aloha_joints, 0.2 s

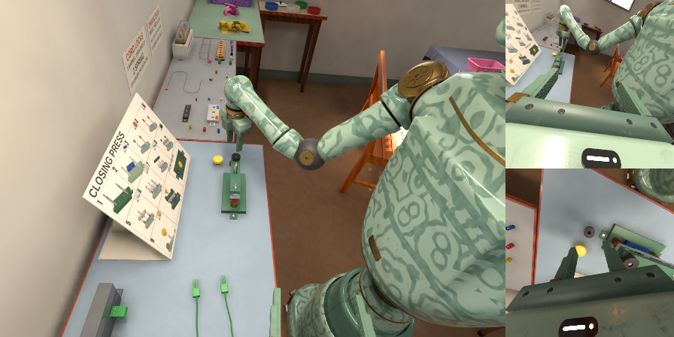R joints 44 1 38 83 38 -151 -14, 477 -438 111, 0 0 -100, -57 82 0, 47. L joints 18 37 0 114 154 -107 163, 358 172 315, -14 -97 -18, -99 12 10, 110. Torso joints 377. Base. Camera 503 326 738, -10 -71 -70, -99 4 10
[0.311, 0.639, 0.007, 1.998, 2.689, -1.873, 2.838, 1.00, 0.767, 0.013, 0.662, 1.449, 0.662, -2.631, -0.247, 0.43, 0.377, 0.000, 0.000, 0.000]

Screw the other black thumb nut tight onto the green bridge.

[0.311, 0.639, 0.008, 1.998, 2.690, -1.873, 2.837, 1.00, 0.732, 0.048, 0.615, 1.433, 0.724, -2.616, -0.383, 0.43, 0.377, 0.000, 0.000, 0.000]
